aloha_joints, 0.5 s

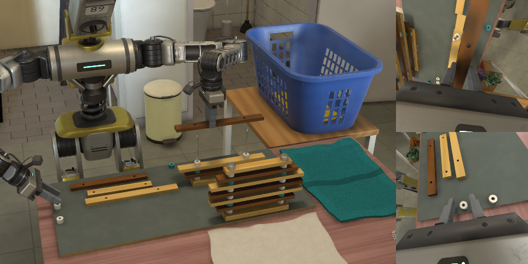R joints 79 60 -100 92 -48 53 -81, 451 -190 55, 1 72 -70, 100 -1 0, 34. L joints 101 66 -85 105 -82 103 -50, 413 321 220, 0 0 -100, -100 0 0, 27. Torso joints 438. Base. Camera 1993 -218 1112, -83 26 -49, 30 95 1
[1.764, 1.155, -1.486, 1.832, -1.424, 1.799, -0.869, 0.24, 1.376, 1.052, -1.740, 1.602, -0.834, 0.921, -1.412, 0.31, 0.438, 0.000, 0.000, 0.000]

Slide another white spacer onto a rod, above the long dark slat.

[1.760, 1.133, -1.487, 1.798, -1.435, 1.797, -0.883, 0.16, 1.376, 1.052, -1.740, 1.601, -0.834, 0.922, -1.413, 0.31, 0.438, 0.000, 0.000, 0.000]
